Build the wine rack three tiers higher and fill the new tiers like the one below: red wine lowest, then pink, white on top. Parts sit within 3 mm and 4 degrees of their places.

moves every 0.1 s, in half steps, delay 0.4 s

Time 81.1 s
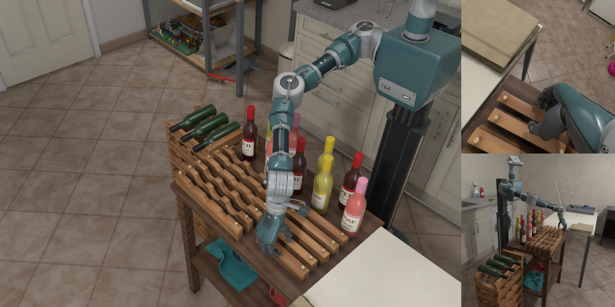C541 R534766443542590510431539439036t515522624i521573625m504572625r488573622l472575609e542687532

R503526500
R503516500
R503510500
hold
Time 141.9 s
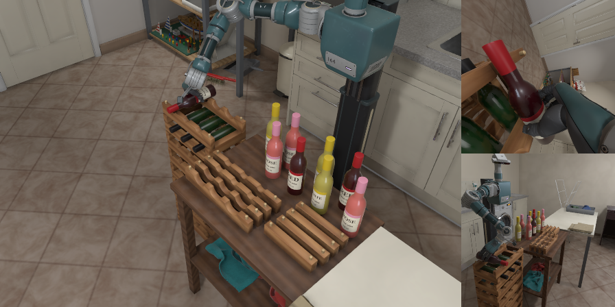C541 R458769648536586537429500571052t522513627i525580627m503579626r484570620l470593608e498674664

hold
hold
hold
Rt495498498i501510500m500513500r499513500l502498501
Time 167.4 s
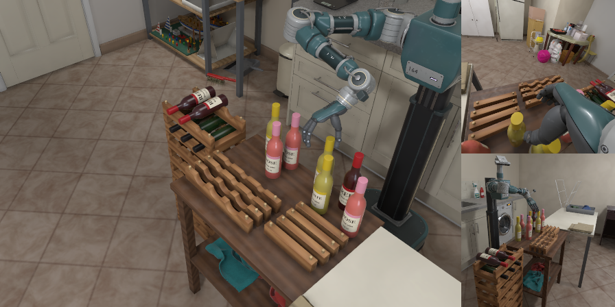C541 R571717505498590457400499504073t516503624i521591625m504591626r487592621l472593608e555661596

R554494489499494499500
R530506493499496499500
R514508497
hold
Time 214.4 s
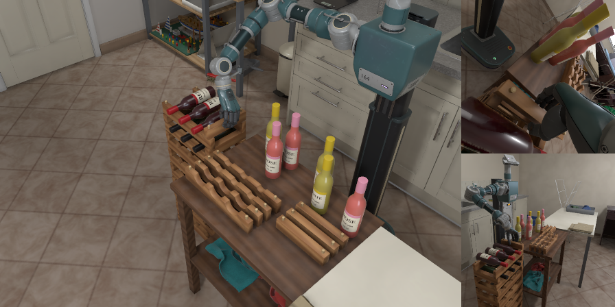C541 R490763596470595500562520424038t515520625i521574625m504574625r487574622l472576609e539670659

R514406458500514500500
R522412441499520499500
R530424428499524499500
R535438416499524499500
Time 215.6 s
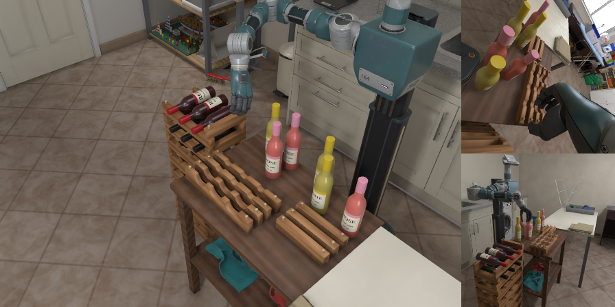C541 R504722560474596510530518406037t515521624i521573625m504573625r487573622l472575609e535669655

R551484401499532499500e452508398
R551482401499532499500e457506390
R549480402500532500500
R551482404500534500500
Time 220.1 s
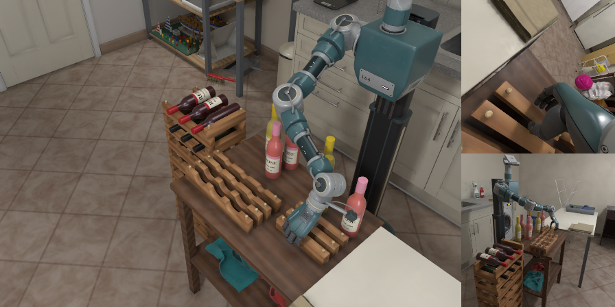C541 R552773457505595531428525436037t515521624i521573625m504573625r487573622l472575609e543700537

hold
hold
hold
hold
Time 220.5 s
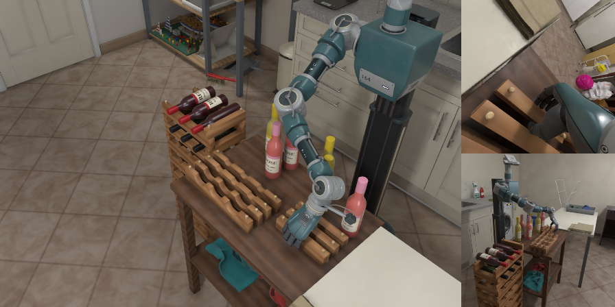C541 R552776458505595531428525436037t515521624i521573625m504573625r487573622l472575609e545704538

Rt501511501i501495501m499495501
Rt502518497i501490498m500490497
Rt502520496i501490498m500490497
Rt502521494i500490497m501490496
Rt501521494
Ri500490497
hold
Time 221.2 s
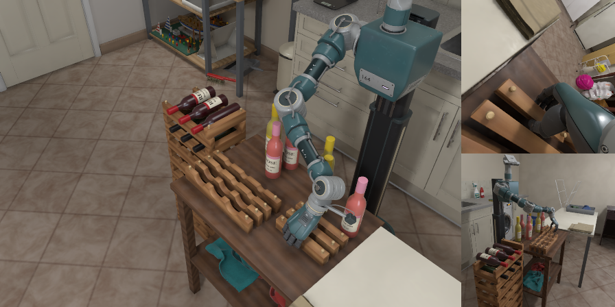C541 R552776458505595531428525436026t516528625i522569626m504568625r487573622l472575609e545704538

Rm500490496
hold
hold
R501486501
R501470501
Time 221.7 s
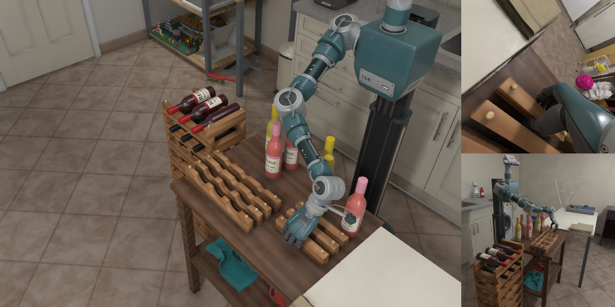C541 R552776458505595531427525436023t516530625i524569625m504568625r487573622l472575609e545704538

R500462500
R500464500
R501460501
R499456507500502500500
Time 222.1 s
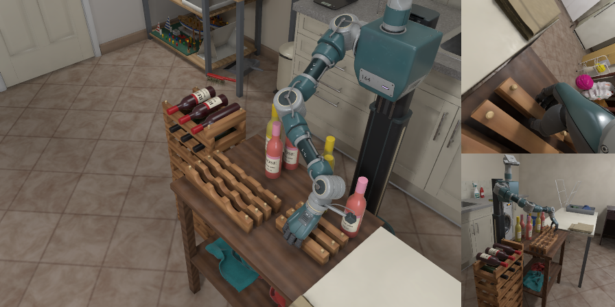C541 R552774458505595531428525436023t516530625i524568625m504567624r487573622l472575609e545704538

R490448524500506500500
R479442541500510500500
R468444564499514501500e445476550
R459450584499516501500e438480565
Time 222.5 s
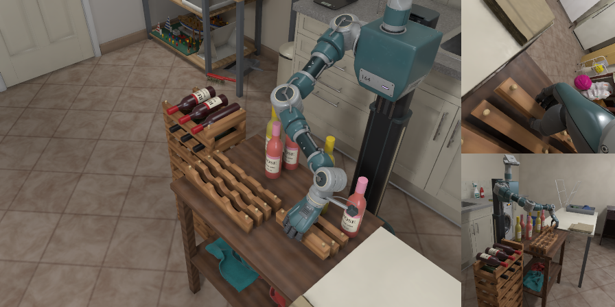C541 R552766458505595531427525436023t516530625i524568625m504567624r487573622l472575609e543701538

R455460593500520500500e441488577
R452472596501520501500e449494579
R452480596501520501500e454494584
R452484596501522501500e459496586
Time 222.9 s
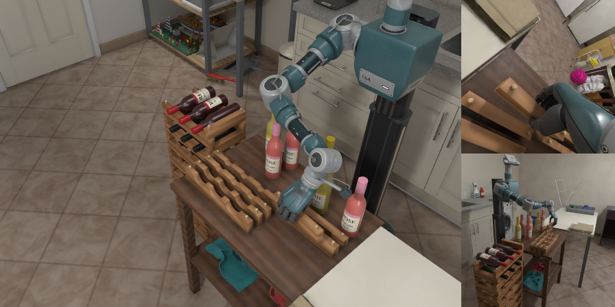C541 R546754468507595529422523442023t516530625i524568625m504567624r487573622l472575609e534697545

R452488599500522503500e466496588
R452492599500522503500e471494592
R452494599501522501500e476492595
R452494596501522501500e482492595
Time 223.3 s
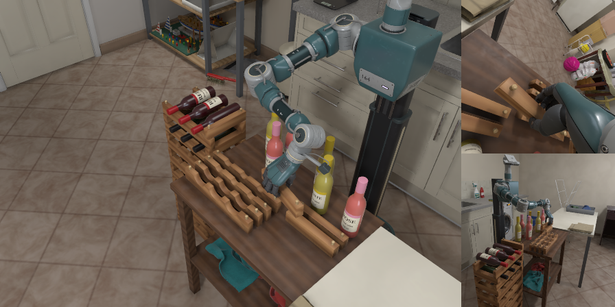C541 R536749489511596527414523454023t516530625i524568625m504567624r487573622l472575609e522695563

R452494596501520501500e488488598
R451496598501520501500e493486600
R451496598500522503500e499482600
R449496596500522503500
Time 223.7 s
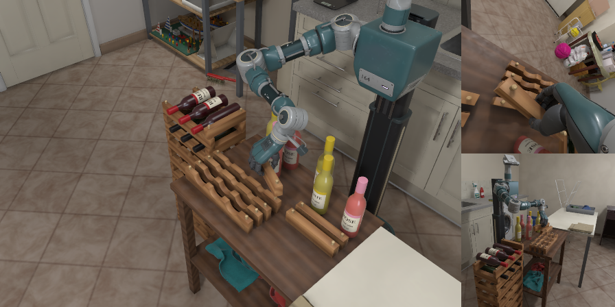C541 R525747511514596525407521469023t516530625i524568625m504567624r487573622l472575609e516693583

R449494596501522501500
R449494596501522501500
R449494596501522501500
R448492595501522501500
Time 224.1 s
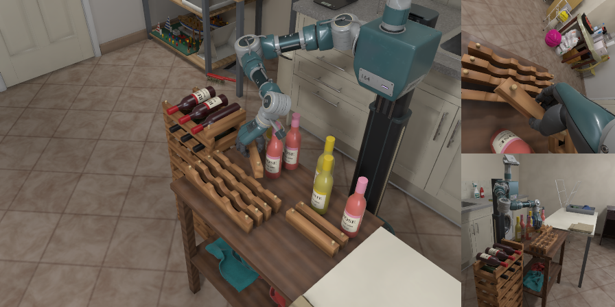C541 R514747532516596522403520484023t516530625i524568625m504567624r487573622l472575609e514690604

R448492595501522501500
R446494593500522503500
R445494595500522503500
R445492595501522501500
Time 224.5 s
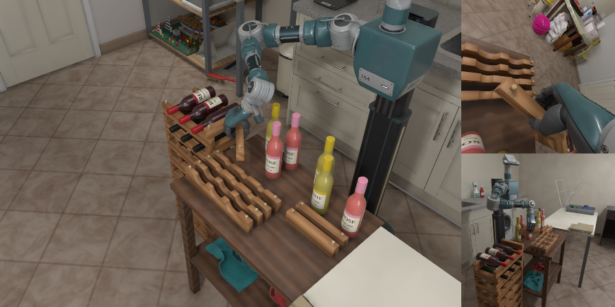C541 R502746553519596520402519500023t516530625i524568625m504567624r487573622l472575609e518686624

R445492595501522501500
R444492593501522501500
R444492593499522501500
R444492593499522501500
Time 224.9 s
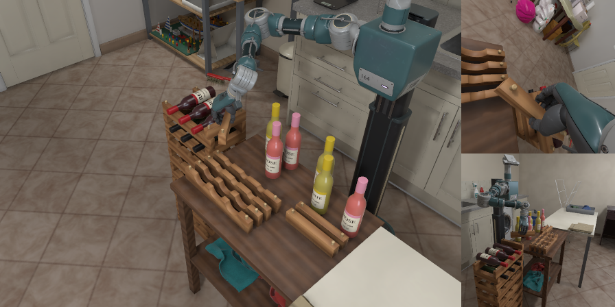C541 R490745574521596516403518517023t516530625i524568625m504567624r487573622l472575609e524680640

R444492593501522501500
R442490592501522501500
R444492591501522501500
R444494593501522501500
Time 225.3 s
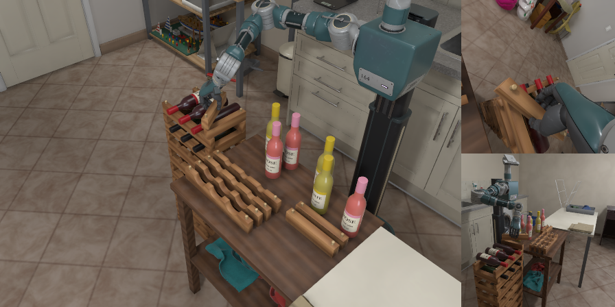C541 R478743594523596512407518533023t516530625i524568625m504567624r487573622l472575609e530675650

R442496592501522501500
R442498592501522501500
R442502592501522501500
R444506591501522501500e479508479
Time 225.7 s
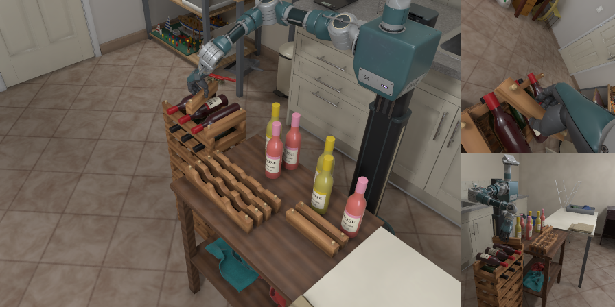C541 R465742614525596509414518548023t516530625i524568625m504567624r487573622l472575609e534672654

R444514591500522503500
R444522585500520503500
R456540572501516501500
R469552551501512501500
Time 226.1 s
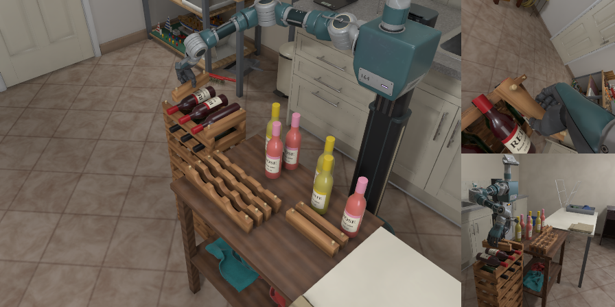C541 R451743634526596505423518561023t516530625i524568625m504567624r487573622l472575609e533673653

R485550527501508501500
R497540508
R503522500
hold
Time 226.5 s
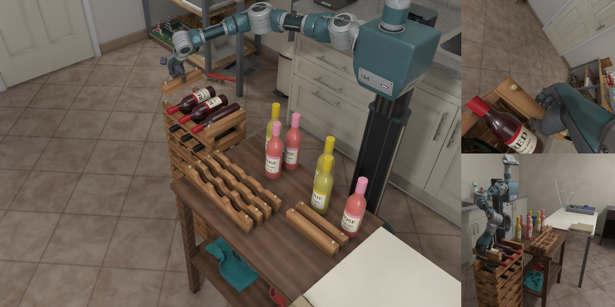C541 R440750651526596501432518571023t516530625i524568625m504567624r487573622l472575609e527677645

hold
hold
hold
hold
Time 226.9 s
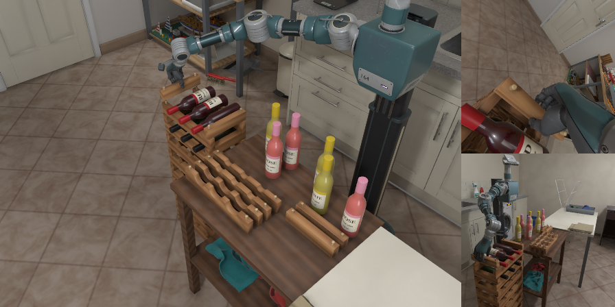C541 R438758654526596500434518573023t516530625i524568625m504567624r487573622l472575609e524682639

hold
R507496496
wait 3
R504498499
R506504497499500499500
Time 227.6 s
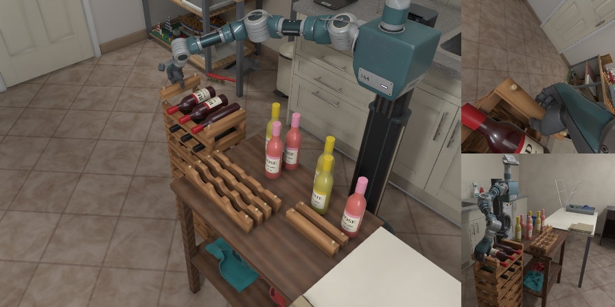C541 R439758653526597501434517573023t516530625i524568625m504567624r487573622l472575609e524682639

R506508497
R506508497499500499500
R506508500
R506508500
R506508500
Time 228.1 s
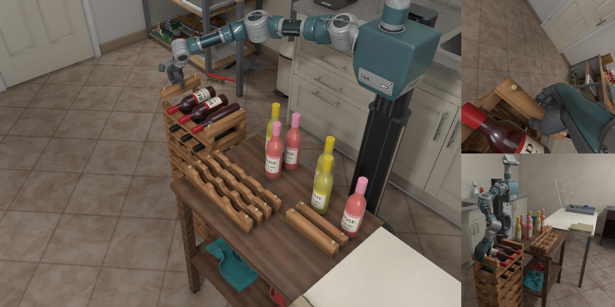C541 R439759653527596500434518573023t516530625i524568625m504567624r487573622l472575609e524682639

R506506500
R504508499
R506508497
R506508497
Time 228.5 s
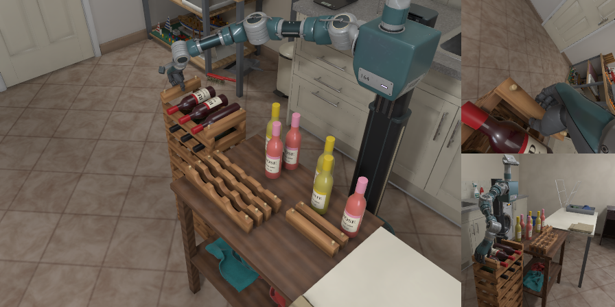C541 R439761653527596500434519573023t516530625i524568625m504567624r487573622l472575609e523684637

R504506499
hold
hold
hold
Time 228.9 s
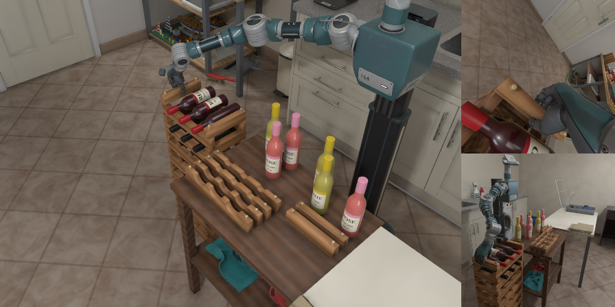C541 R439764653527596500434519573023t516530625i524569625m504567624r487573622l472575609e523685636

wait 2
R507498499t500514496i499493498m500493497
Rt500504499i500498499m500498499
Rt500499500i500501500m500501500r500501500l500501500
Rt500498500i500501500m500501500r500502500l500502500
Rt500498500i500501500m500501500r500503500l500503500
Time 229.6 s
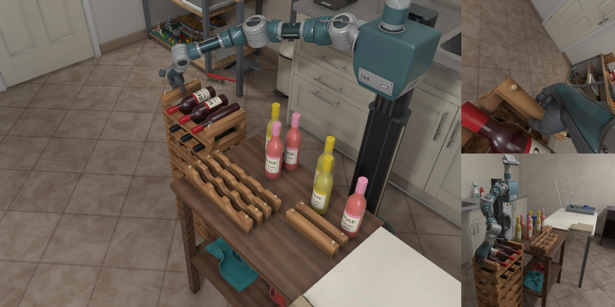C541 R439764653527596500434519573023t516530625i524569625m504567624r487573622l472575609e523686635

Rt500498500i500502500m500502500r500503500l500503500
Rt500493500i500506500m500506500r500505500l500505500
Rt499492500i499506501m500506501r500503500l500503500
Ri498504501m500503501r500500499l500501500
Ri498499500m500499500r500497500l500497500
Rt499499500i499497500r500496500l500496500
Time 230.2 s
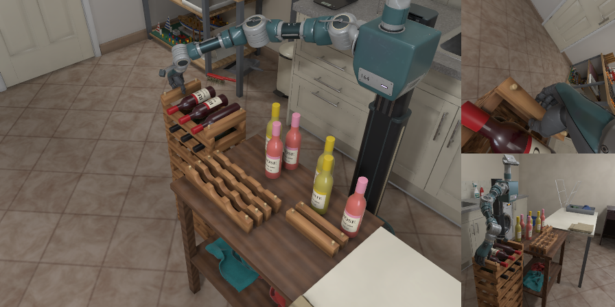C541 R439765653527596500434519573029t516527625i524571625m504570624r487576622l472578609e523686636

Ri499497500l500496500
hold
hold
hold
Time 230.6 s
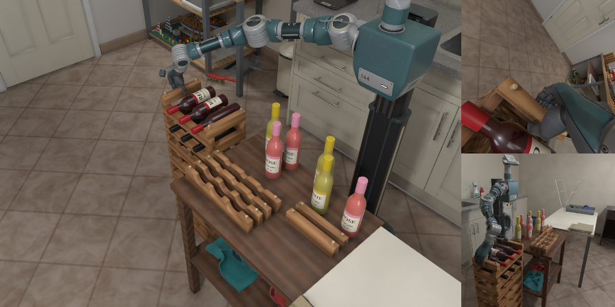C541 R439765653527596500434519573041t516520625i522577626m504575625r487577621l472580609e523686636

R504494499
R504478499
R506460497
R507452493500498500500
R510454479500494500500
R515464450499486501500
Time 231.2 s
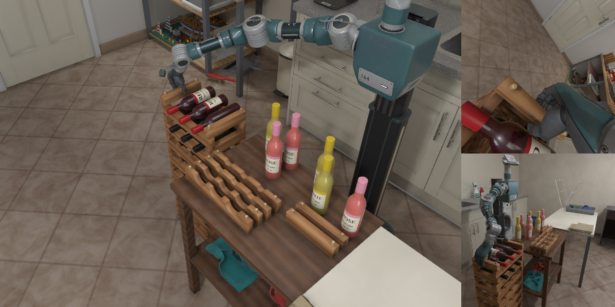C541 R439764653527596500434519573040t515519625i521574626m504574625r487574621l472576609e523686636

R524474422497476503500
R531484404497472503500
R532488394497470503500
R532494388496470501500
